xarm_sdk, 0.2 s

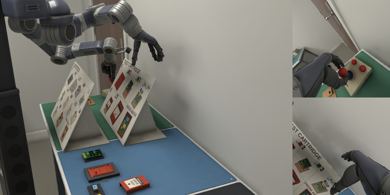R 393 -332 322, 0 0 -100, 100 0 0, 96, tips 15 -12 123, 21 106 124, 4 106 125, -13 107 122, -28 104 102. L 519 162 111, 2 -1 -100, -38 -92 0, 34, tips 15 -22 124, 24 -71 125, 6 -71 125, -10 -40 66, -21 -39 59. Base. Camera -440 -1483 666, 55 76 -34, 80 -59 -4
right.set_servo_cartesian([392.7, -331.6, 321.6, -179.8, 0.1, 90.0])
right.set_gripper_position(850)
right.move_thumb(15.0, -12.1, 123.1)
right.move_index(21.1, 105.7, 124.2)
right.move_middle(4.0, 106.3, 125.3)
right.move_ring(-12.5, 106.7, 121.6)
right.move_little(-28.1, 104.4, 102.2)
left.set_servo_cartesian([519.0, 161.8, 111.2, -179.9, -1.0, -22.4])
left.set_gripper_position(301)
left.move_thumb(15.2, -22.1, 124.4)
left.move_index(24.0, -71.0, 125.5)
left.move_middle(5.8, -71.2, 125.4)
left.move_ring(-9.7, -40.2, 66.1)
left.move_little(-21.4, -38.9, 59.4)
base.move(0.0, 0.0, 0.0)

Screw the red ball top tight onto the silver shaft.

right.set_servo_cartesian([392.4, -331.3, 321.8, -179.9, 0.1, 90.0])
right.move_thumb(14.9, -12.0, 123.1)
left.set_servo_cartesian([518.1, 161.2, 110.9, -180.0, -0.5, -13.3])
left.set_gripper_position(238)
left.move_thumb(15.2, -25.9, 124.4)
left.move_index(24.0, -66.2, 125.5)
left.move_middle(6.3, -66.3, 125.4)
left.move_ring(-9.7, -40.3, 65.9)
left.move_little(-21.4, -39.3, 59.2)
